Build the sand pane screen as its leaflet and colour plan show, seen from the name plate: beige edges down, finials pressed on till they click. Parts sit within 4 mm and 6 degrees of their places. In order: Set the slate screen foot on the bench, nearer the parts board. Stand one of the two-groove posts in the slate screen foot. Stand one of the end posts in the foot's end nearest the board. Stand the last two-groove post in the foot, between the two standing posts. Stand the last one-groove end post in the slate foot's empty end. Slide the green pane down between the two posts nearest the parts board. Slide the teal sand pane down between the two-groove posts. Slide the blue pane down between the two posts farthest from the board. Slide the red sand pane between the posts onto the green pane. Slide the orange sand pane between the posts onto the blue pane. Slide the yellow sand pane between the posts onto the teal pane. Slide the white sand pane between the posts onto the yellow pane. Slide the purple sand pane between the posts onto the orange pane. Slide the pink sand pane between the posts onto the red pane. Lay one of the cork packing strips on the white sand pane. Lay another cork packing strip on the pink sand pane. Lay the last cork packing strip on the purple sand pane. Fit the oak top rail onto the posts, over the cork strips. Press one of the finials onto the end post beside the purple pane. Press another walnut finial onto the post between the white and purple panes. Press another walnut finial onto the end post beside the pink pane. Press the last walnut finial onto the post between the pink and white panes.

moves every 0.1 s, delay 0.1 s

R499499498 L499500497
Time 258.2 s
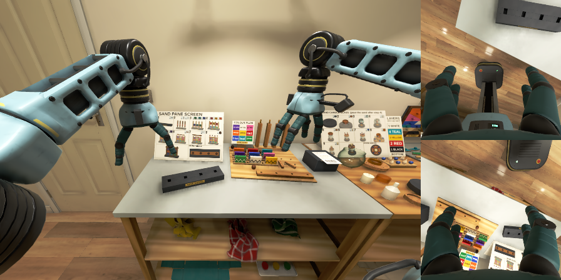C525 R564543342500600500409500459112t519434631i519566631m481566631r481434631e597515278 L458548333500600500591500541112t519566631i519434631m481434631r481566631e448527265 E475525

R499498498 L499499497e501500500
R500495498e499496501 L499496497e501497500
R500490499e499491501 L500491498e501492500
R500484499e500485501 L500485498e501486501
R499478498e500479501 L500479498e500480501
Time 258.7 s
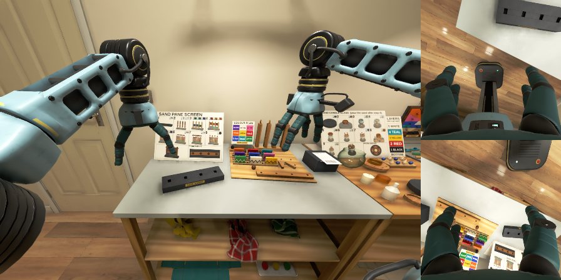C525 R564543341500600500409500459112t519434631i519566631m481566631r481434631e597515278 L458547333500600500591500541112t519566631i519434631m481434631r481566631e448527265 E475525

R499473498e500474501 L499474497e501475501
R499468498e498471501 L499469497e507473500
R500464498e497468501 L499464497e511472500
R500463499e496467501 L500463498e510470500
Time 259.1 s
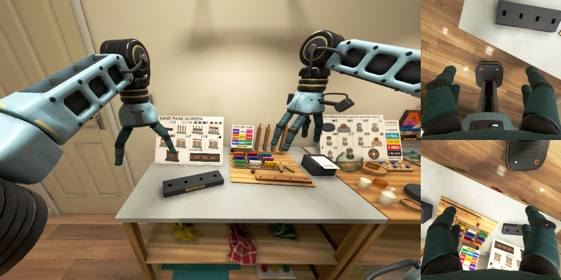C525 R564543341500600500409500459112t519434631i519566631m481566631r481434631e597515278 L458547333500600500591500541112t519566631i519434631m481434631r481566631e448528265 E475525

R500465499e497467501 L500465498e505470500
R499466499e498468501 L500467498e502470500
R499468498e499469501 L499468498e500470500
R499469498e500469501 L499469498e500470500
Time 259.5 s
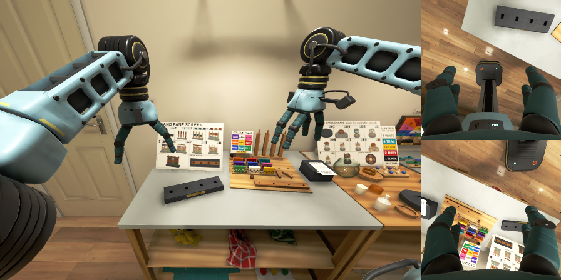C525 R564541342500600500409500459112t519434631i519566631m481566631r481434631e596514278 L458546333500600501591500541112t519566631i519434631m481434631r481566631e450528265 E475525

R500469498e500469501 L499469498e499470500
R500467498e499468501 L499467498e500469500
R499466498e498468501 L499467498e500469500
R499466498e498468501 L499467498e500469500
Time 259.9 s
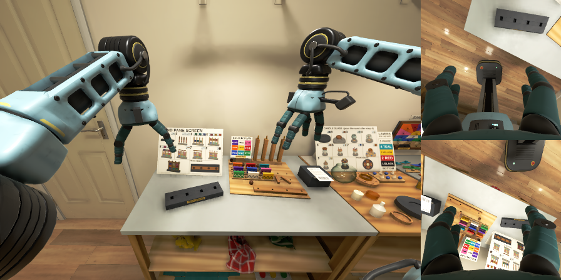C525 R564542341500600500409500459112t519434631i519566631m481566631r481434631e596515278 L458546333500600500591500541112t519566631i519434631m481434631r481566631e450528265 E475525

R499467499e499469501 L499468498e500469500
R500468499e499469501 L500468498e500470500
R500469499e499469501 L500468498e500470500
R500469498e500469501 L500469498e500470500
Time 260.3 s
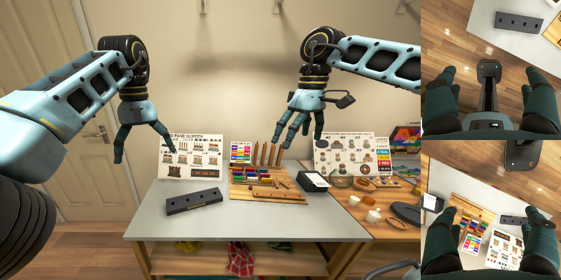C525 R564541341500600500409500459112t519434631i519566631m481566631r481434631e596514278 L458546333500600501591500541112t519566631i519434631m481434631r481566631e450528265 E475525

R499468498e499469501 L499468498e500470500
R499468498e499469501 L499469498e499470500
R499467498e499468501 L499468498e500469500
R499468498e499469501 L499469498e500470500
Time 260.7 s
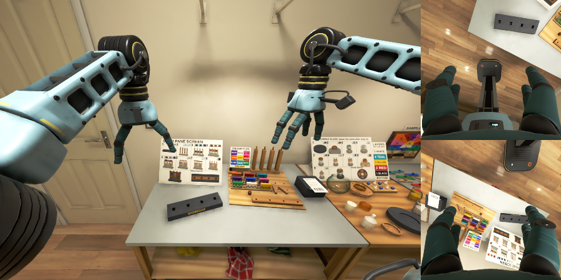C525 R564541341500600500409500459112t519434631i519566631m481566631r481434631e596514278 L458546333500600501591500541112t519566631i519434631m481434631r481566631e450528265 E475525

R499468498e499469501 L499469498e500470500
R499468498e499469501 L499469498e500470500
R500469498e499469501 L500469498e499469500
R500471498e500470501 L500471497e497469500
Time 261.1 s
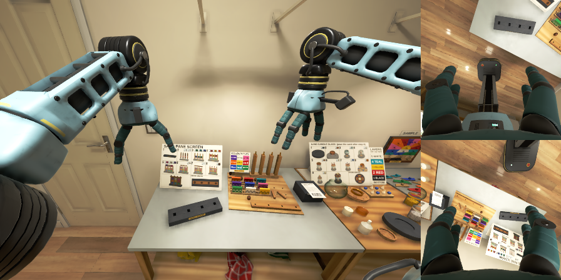C525 R564542341500600500409500459112t519434631i519566631m481566631r481434631e596514278 L458546333500600501591500541112t519566631i519434631m481434631r481566631e450528265 E475525

R500474498e502472501 L499474497e489469500
R499479498e501478501 L499480497e490475500
R499485498e500484501 L499486497e493483500
R499491498e499491501 L499492497e498492500
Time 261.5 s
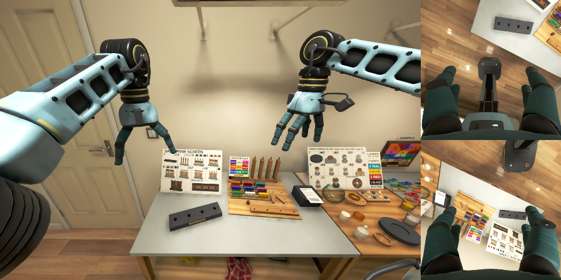C525 R564543341500600500409500459112t519434631i519566631m481566631r481434631e597515278 L458547333500600500591500541112t519566631i519434631m481434631r481566631e448528265 E475525

Re499496501
hold
hold
hold
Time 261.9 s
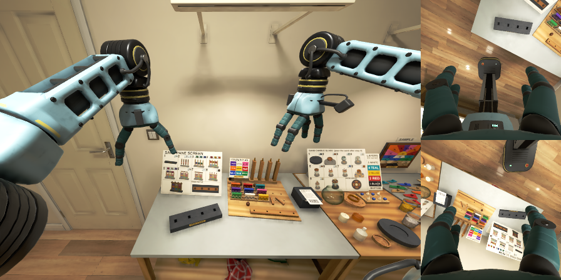C525 R564543341500600500409500459112t519434631i519566631m481566631r481434631e597515278 L458548333500600500591500541112t519566631i519434631m481434631r481566631e448528265 E475525

hold
hold
B501495503
B502487508
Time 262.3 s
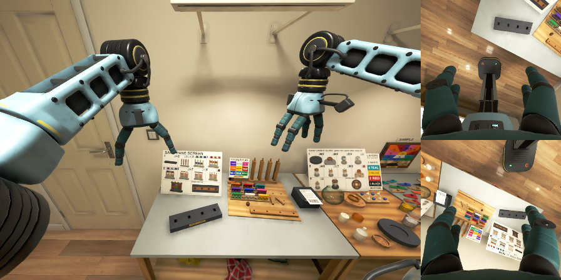C525 R564543341500600500409500459112t519434631i519566631m481566631r481434631e597515278 L458548333500600500591500541112t519566631i519434631m481434631r481566631e448528265 E475525

B504476514
B505466519
B507458524
B508452528
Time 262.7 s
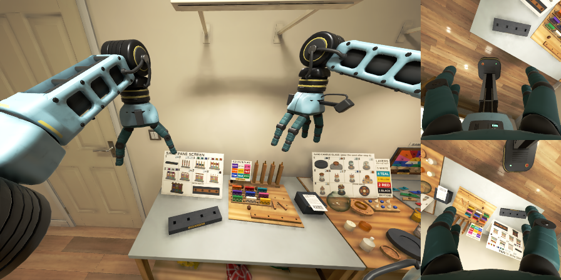C525 R564543342500600500409500459112t519434631i519566631m481566631r481434631e597515277 L458548333500600500591500541112t519566631i519434631m481434631r481566631e448528266 E475525

B509447530
B509446531
B509447531
B509449530
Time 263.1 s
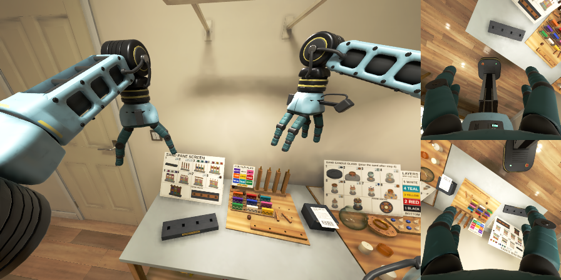C525 R564543342500600500409499459112t519434631i519566631m481566631r481434631e595515275 L458548333500600500591500541112t519566631i519434631m481434631r481566631e446528264 E475525

R497498497 B508454527
B506461523
B505470517
B503479512
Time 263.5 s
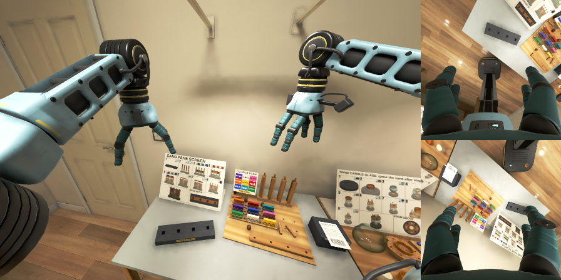C525 R563543341500600499409499459112t519434631i519566631m481566631r481434631e595515275 L458548333500600500591500541112t519566631i519434631m481434631r481566631e446528264 E475525

B501490506
hold
hold
hold
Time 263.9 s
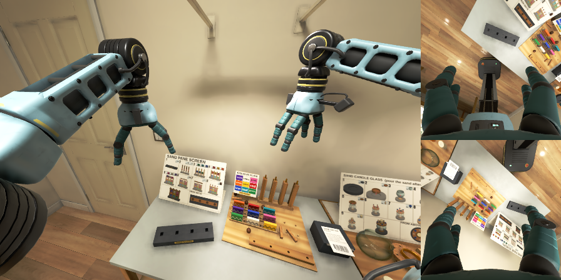C525 R563543341500600500409500459112t519434631i519566631m481566631r481434631e596515277 L457547333500600500591500541112t519566631i519434631m481434631r481566631e447527265 E475525

hold
hold
hold
hold
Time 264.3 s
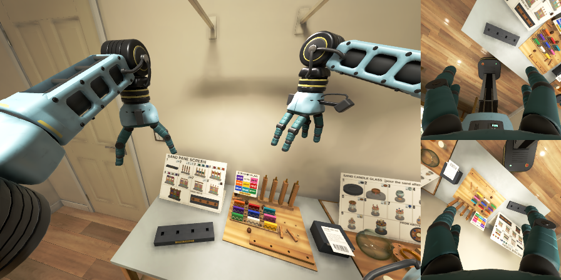C525 R564543342500600500409500459112t519434631i519566631m481566631r481434631e597515278 L458548333500600500591500541112t519566631i519434631m481434631r481566631e448528265 E475525

hold
hold
R499499498 B501495503
B503484510
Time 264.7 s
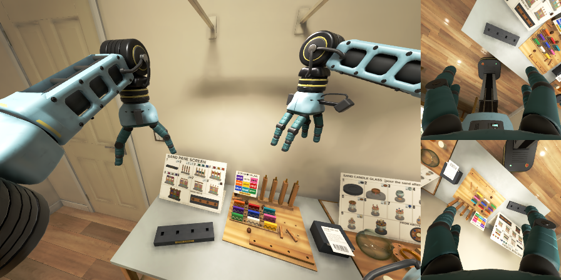C525 R564543341500600500409500459112t519434631i519566631m481566631r481434631e597515278 L458548333500600500591500541112t519566631i519434631m481434631r481566631e448528265 E475525

L502501499 B505470518
B506461524
B507456527
B508456527
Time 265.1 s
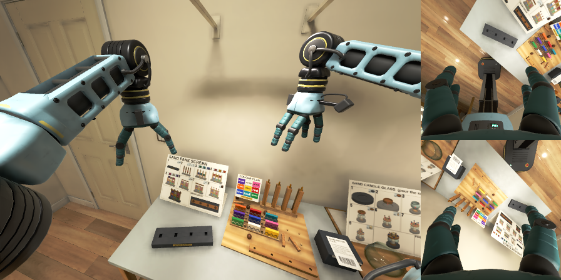C525 R564543342500600500409500459112t519434631i519566631m481566631r481434631e596515276 L458548333500600500591500541112t519566631i519434631m481434631r481566631e448528265 E475525

B507461524
B505472518
B502486509
hold
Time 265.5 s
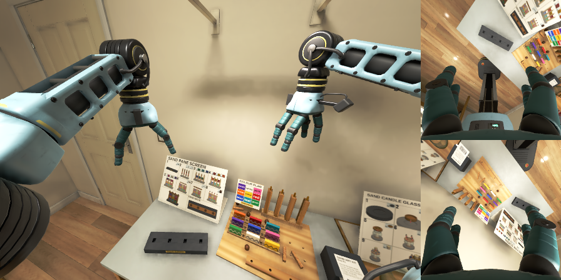C525 R563543341499600499409499459112t519434631i519566631m481566631r481434631e594515276 L457548333500600500591501541112t519566631i519434631m481434631r481566631e446528264 E475525

hold
hold
hold
hold
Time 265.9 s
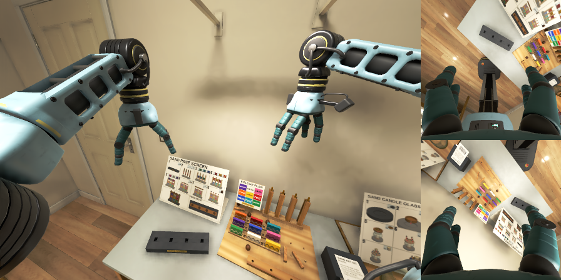C525 R564542341500600500409500459112t519434631i519566631m481566631r481434631e598515279 L458547333500600500591500541112t519566631i519434631m481434631r481566631e449528266 E475525

hold
hold
hold
hold
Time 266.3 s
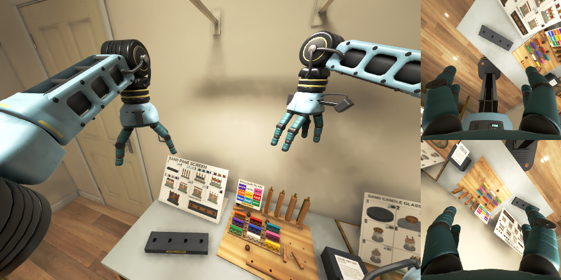C525 R564543341500600500409499459112t519434631i519566631m481566631r481434631e596515277 L458548333500600500591500541112t519566631i519434631m481434631r481566631e448528265 E475525

hold
hold
hold
hold
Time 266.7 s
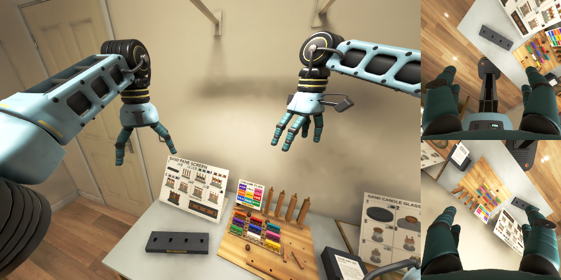C525 R564543342500600500409500459112t519434631i519566631m481566631r481434631e597515278 L458548333500600500591500541112t519566631i519434631m481434631r481566631e449528265 E475525

E497504
E481524
E456555
E432586
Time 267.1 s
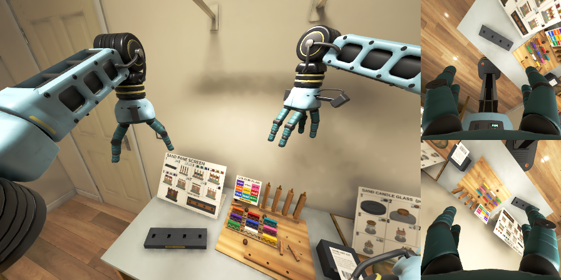C527 R559542344500600500410500456112t519434631i519566631m481566631r481434631e595514281 L454547332500600500590500544112t519566631i519434631m481434631r481566631e447527264 E473527

E420603
E424597
E446570
hold
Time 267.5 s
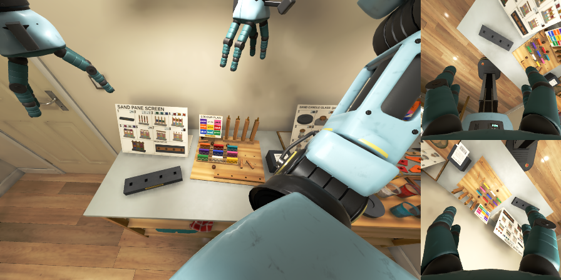C550 R521533360500600500428500430112t519434631i519566631m481566631r481434631e573505311 L424538316500600500572500570112t519566631i519434631m481434631r481566631e438518249 E455550

hold
hold
hold
hold
hold
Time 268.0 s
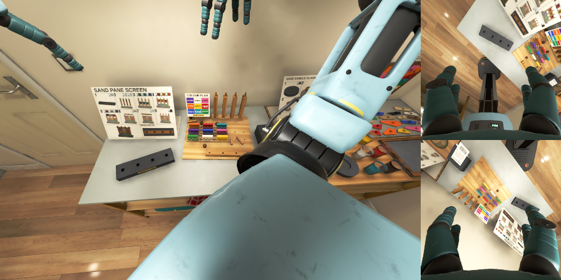C555 R512531363500600500433500426112t519434631i519566631m481566631r481434631e568503318 L419536312500600500567500574112t519566631i519434631m481434631r481566631e437516246 E451555

hold
R501500498500501501500
R502501499500503502500
R505505502499507506500e510512505
R508509504499512510500e518522509
R508515506497517514500e524534513
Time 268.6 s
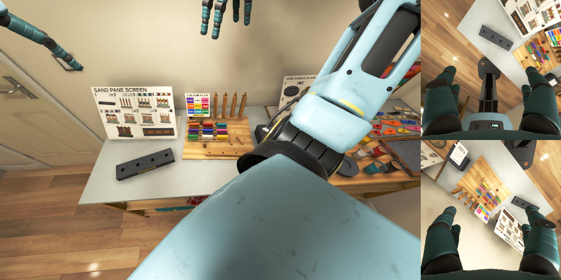C555 R512532363498600499431498428112t519434631i519566631m481566631r481434631e569505318 L419536312500600500567500574112t519566631i519434631m481434631r481566631e438516246 E451555

R506520507495522518500e527545516
R499524506493524521500e526556519
R489529505490524524500e520567523
R476535504488520524500e510576527 Le500501501
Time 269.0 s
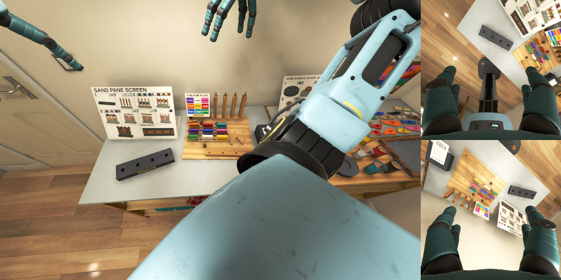C555 R514538365480598498419482444112t519434631i519566631m481566631r481434631e577517322 L419536312500600500567500574112t519566631i519434631m481434631r481566631e437516246 E451555

R462545503488511522500e496582531
R447562502493494516500e478585533
R434580496501474509500e462579533 Le499500500
R425590487509457502500e449567531
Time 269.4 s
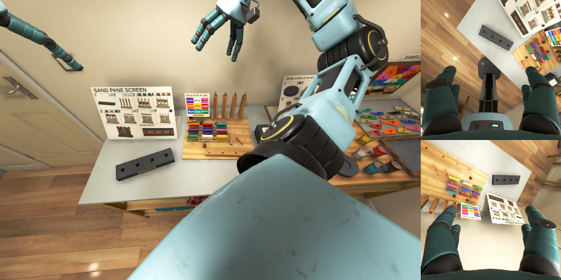C555 R504551367456589491419456460112t519434631i519566631m481566631r481434631e578542331 L418536312500600500567500574112t519566631i519434631m481434631r481566631e437516246 E451555

R420589475517444497500e440553527
R421581465522438495500e435539523
R426569458524436494500e435527518 Le502501501
R433557455525438494500e437517513
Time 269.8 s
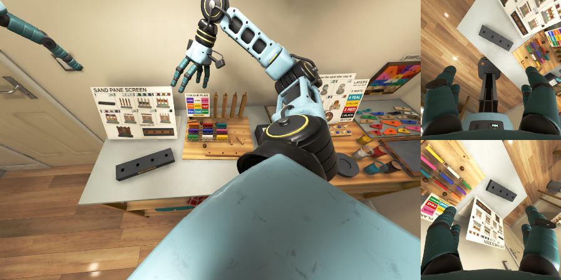C555 R480579362464591481451463421112t519434631i519566631m481566631r481434631e562561340 L418536312500600500567500574112t519566631i519434631m481434631r481566631e437516246 E451555

R443545456524442494500e442509509
R453534461522449495500e450504506
R464525468518458496500e459500503 Le501502501
R475517477514469497500e470499501
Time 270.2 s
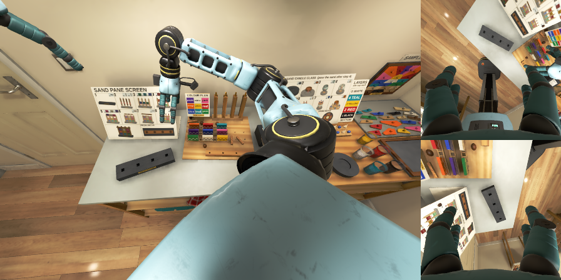C555 R461596349481597487509488401112t519434631i519566631m481566631r481434631e543566344 L419536312500600500567500574112t519566631i519434631m481434631r481566631e438516246 E451555

R486510485509480498500e481499500 Le497500499
Re490499500
hold
R500500498
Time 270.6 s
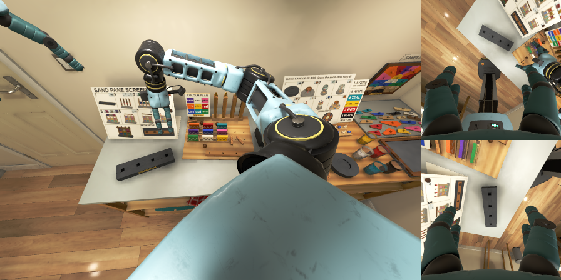C555 R454600344487599494536499407112t519434631i519566631m481566631r481434631e536566345 L419536312500600500567500574112t519566631i519434631m481434631r481566631e437516246 E451555

hold
hold
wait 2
R500499497
R500498497
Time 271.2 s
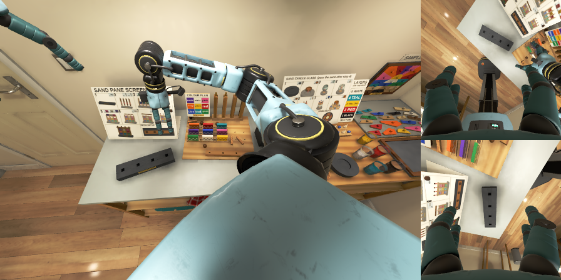C555 R454601344487599495537500407112t519434631i519566631m481566631r481434631e535566344 L419536312500600500567500574112t519566631i519434631m481434631r481566631e437516246 E451555

hold
hold
hold
R497505497t500502500i500498500m500498500r500502500
R492513495501500500500t500505500i500495500m500495500r500505500
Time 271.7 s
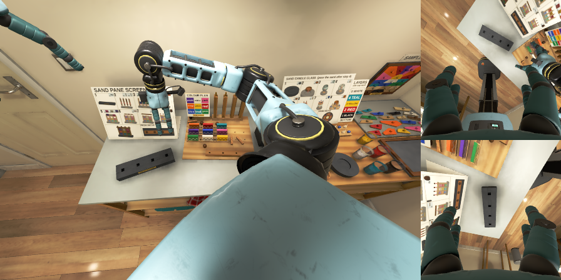C555 R454600344487599495537500407112t519434631i519566631m481566631r481434631e535566345 L419536312500600500567500574112t519566631i519434631m481434631r481566631e437516246 E451555

R485526492502500500500
R478538489503500501500t500505500i500495500m500496500r500504500
R470551486503500501500t500504501i500494502m500495502r500505502
R464560484503500502500t500512502i500481503m500481503r500519503
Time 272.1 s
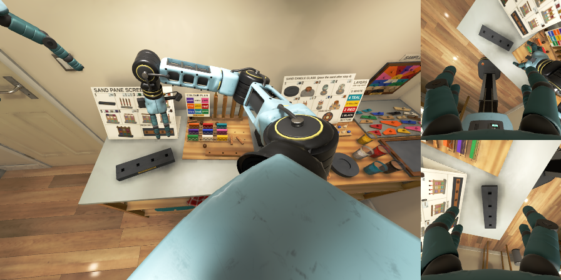C555 R450607342487599496537501407105t519439631i519561631m481561631r481439631e532568344 L419536312500600500567500574112t519566631i519434631m481434631r481566631e437516246 E451555

R460566483504500502500t500504500i500494501m500494501r500506501
R458570482505500503500t500509501i500485501m500485501r500515501
R458571481505500503500t500494498i500509497m500509497r500491497
R459571482505500503500
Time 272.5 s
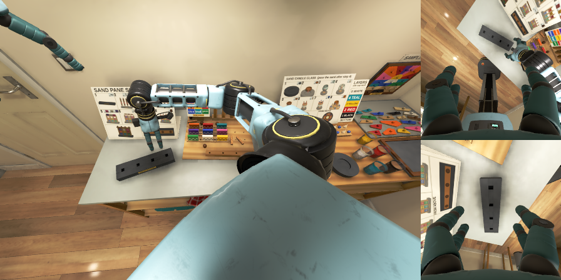C555 R438627338486599499537504407085t519447632i519549633m481550634r481450634e523576340 L419536312500600500567500574112t519566631i519434631m481434631r481566631e437516246 E451555

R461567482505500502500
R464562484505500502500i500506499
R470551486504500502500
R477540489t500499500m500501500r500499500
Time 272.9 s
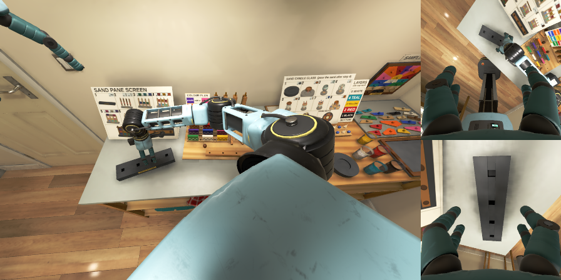C555 R426648333485599503537508407100t519442631i519558631m481558631r481442631e510583331 L419536312500600500567500574112t519566631i519434631m481434631r481566631e437516246 E451555

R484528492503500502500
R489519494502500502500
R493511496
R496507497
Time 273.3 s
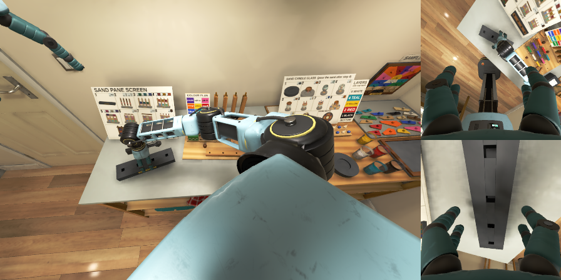C555 R419659331484599505537511408102t519441631i519559631m481559631r481441631e503587325 L419536312500600500567500574112t519566631i519434631m481434631r481566631e438516246 E451555

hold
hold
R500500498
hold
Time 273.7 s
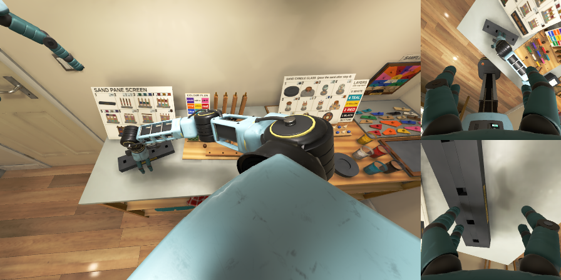C555 R418661330483598506537512408102t519441631i519559631m481559631r481441631e502587323 L419536312500600500567500574112t519566631i519434631m481434631r481566631e438516246 E451555

hold
R501498506500499500500
R503498513500498500500
R504497522500497500500
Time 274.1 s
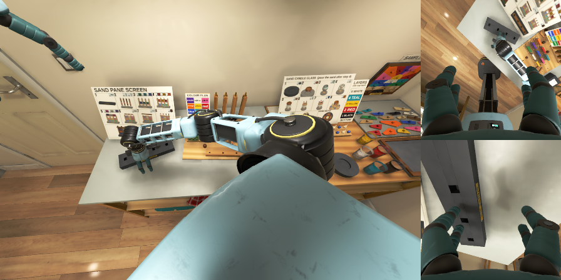C555 R418661331483598506537512408102t519441631i519559631m481559631r481441631e502587323 L419536312500600500567500574112t519566631i519434631m481434631r481566631e438516246 E451555

R505497525501496501500
R505497524501496501500
R504498518
R503498512500498500500
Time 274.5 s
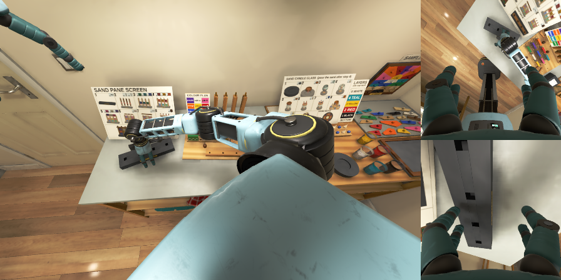C555 R419661338482598505541512410102t519441631i519559631m481559631r481441631e502586325 L419536312500600500567500574112t519566631i519434631m481434631r481566631e438516246 E451555

R502499507
R501499504
hold
hold
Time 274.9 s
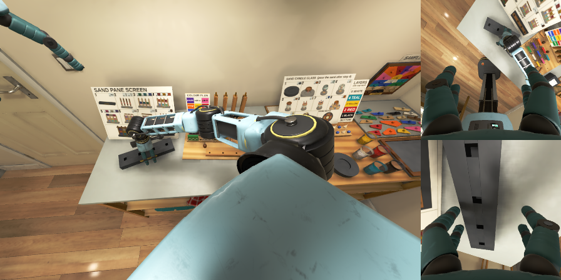C555 R420661341482598505542512410102t519441631i519559631m481559631r481441631e502585326 L419536312500600500567500574112t519566631i519434631m481434631r481566631e438516246 E451555

hold
hold
R500498498 L501502496e501503502
L501505496e501507502
Re501506504 L501510497e501512501
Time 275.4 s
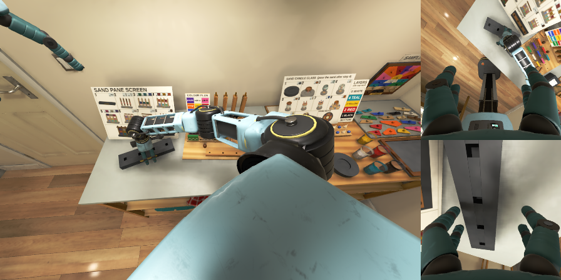C555 R420660341482598505542512410102t519441631i519559631m481559631r481441631e502585326 L419536312500600500567500574112t519566631i519434631m481434631r481566631e438516246 E451555

R501498499e502510505 L501516497e500517501
Re503513507 L501520497e500521501
Re503516507 L501523496e500524501
Re502516507 L501523496e500525501
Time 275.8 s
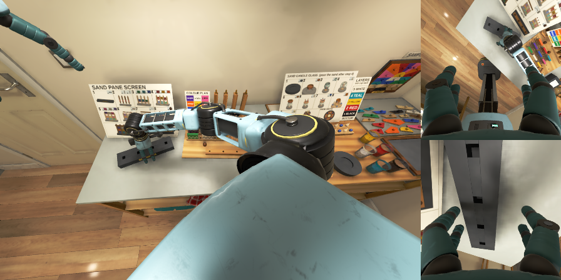C555 R420655341482598505542512410102t519441631i519559631m481559631r481441631e503583327 L419536312500600500567500574112t519566631i519434631m481434631r481566631e438515246 E451555

R501500499e502515506 L501521496e500523500
Re500512504 L501518496e500519501
L501512497e500513501
L501507497e500507501
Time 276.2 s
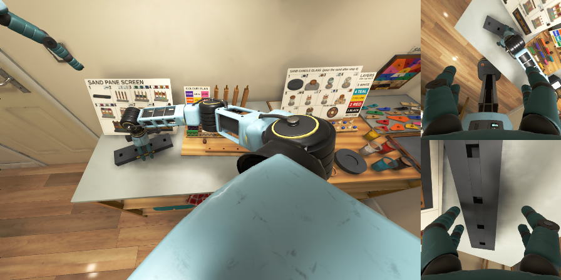C555 R420649341482598505542512410102t519441631i519559631m481559631r481441631e505581330 L419536312500600500567500574112t519566631i519434631m481434631r481566631e438516246 E451555

Le499503501
hold
hold
R500500498
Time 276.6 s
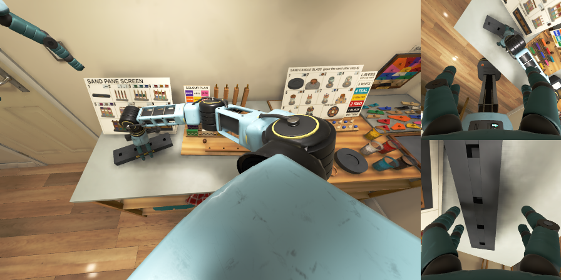C555 R420648341482598505542512410102t519441631i519559631m481559631r481441631e505581330 L419536312500600500567500574112t519566631i519434631m481434631r481566631e438516246 E451555

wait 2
R497500502
R494500506
R491500509500501500500
R490500510
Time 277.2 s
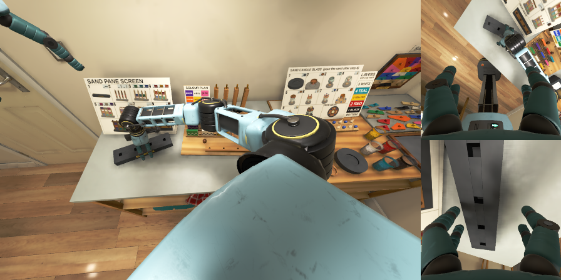C555 R419648342482598505542512410102t519441631i519559631m481559631r481441631e504581329 L419536312500600500567500574112t519566631i519434631m481434631r481566631e438516246 E451555

R491500509
R493500507501501500500
R496500504
R497499503
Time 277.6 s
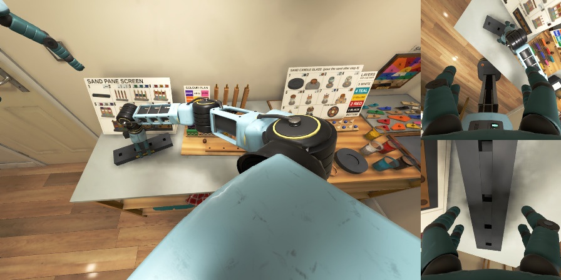C555 R416649345483598505541512410102t519441631i519559631m481559631r481441631e500580327 L419536312500600500567500574112t519566631i519434631m481434631r481566631e438516246 E451555

hold
hold
R500499499
hold
